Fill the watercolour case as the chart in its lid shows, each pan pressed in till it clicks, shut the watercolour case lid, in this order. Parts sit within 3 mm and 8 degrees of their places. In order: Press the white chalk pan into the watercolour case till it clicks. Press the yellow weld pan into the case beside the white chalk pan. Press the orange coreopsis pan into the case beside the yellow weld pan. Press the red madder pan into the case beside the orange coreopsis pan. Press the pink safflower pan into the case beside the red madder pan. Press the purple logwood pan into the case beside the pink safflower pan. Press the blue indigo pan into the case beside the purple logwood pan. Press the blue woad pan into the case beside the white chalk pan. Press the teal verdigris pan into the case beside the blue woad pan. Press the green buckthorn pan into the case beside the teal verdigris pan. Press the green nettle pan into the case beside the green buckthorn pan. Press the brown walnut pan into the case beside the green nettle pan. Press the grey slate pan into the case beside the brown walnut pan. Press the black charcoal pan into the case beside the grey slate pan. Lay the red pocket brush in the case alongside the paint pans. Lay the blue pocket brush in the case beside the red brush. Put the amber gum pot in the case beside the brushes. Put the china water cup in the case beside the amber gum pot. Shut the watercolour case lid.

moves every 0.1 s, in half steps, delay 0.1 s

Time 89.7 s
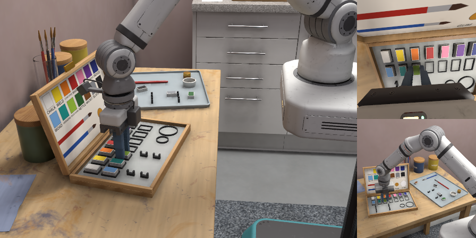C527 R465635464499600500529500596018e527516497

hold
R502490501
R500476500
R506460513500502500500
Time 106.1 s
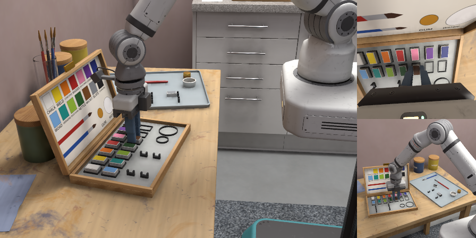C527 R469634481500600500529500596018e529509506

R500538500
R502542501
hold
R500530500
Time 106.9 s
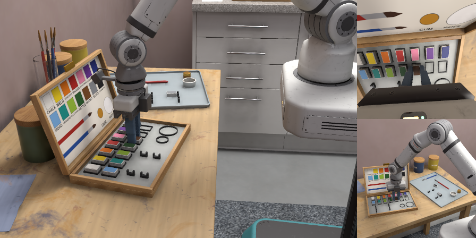C527 R469635481500600500529500596018e529509506

R500502500501500498510
R500502500501500498508
hold
hold
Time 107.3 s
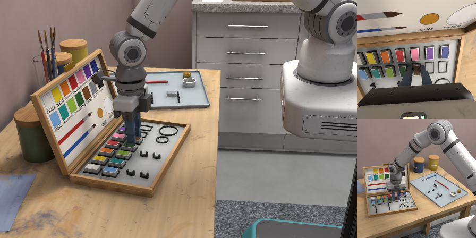C527 R469635481500600500529500596025e529509506

R502496501
R502480501
R501464506
R509454531499498502500
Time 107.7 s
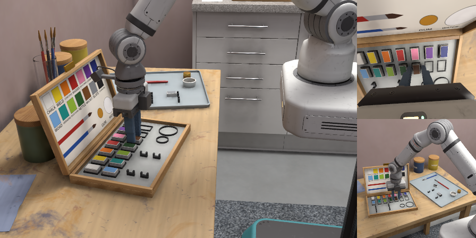C527 R469633481500600500529500596026e529509506

R519452564500494500500
R530466596500488500500
R537484615500482500500
R540496624500480500500
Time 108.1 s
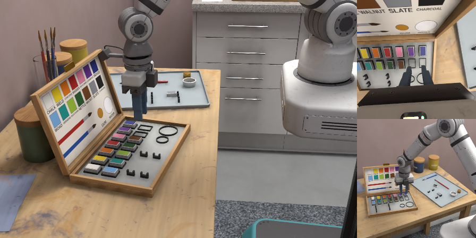C527 R474625497500600500523500597026e535500514

R539498626501478498500
R539498626501478498500
R539500626500480500500
R539500626502480501500
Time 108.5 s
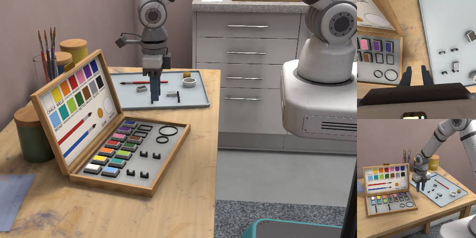C527 R482624523500600499507501600026e540494528

R538502625503480499500
R535512611501484498500
R527522592500490500500
R518532558502494501500
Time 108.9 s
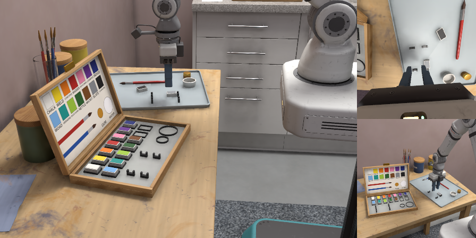C527 R490626548500600499495501600026e543491541

R507534526
R501524506
hold
R500500500
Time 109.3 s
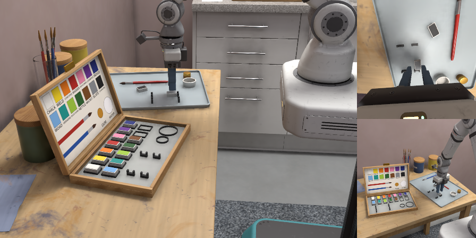C527 R491632554500600500493500600026e540494546

hold
hold
R498502503
R497506505
R497512505
